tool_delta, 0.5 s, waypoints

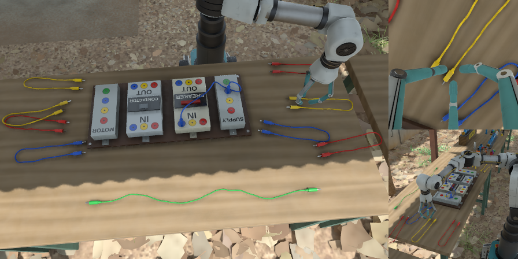R 388 822 522, 0 100 0, 5 0 -100, 26, tips 0 -19 200, 17 10 199, -17 10 199. Base. Camera 876, -2 90 44, 100 2 0

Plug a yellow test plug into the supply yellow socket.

R481507543501500501500t500499499i501501500m499500500 B500500500
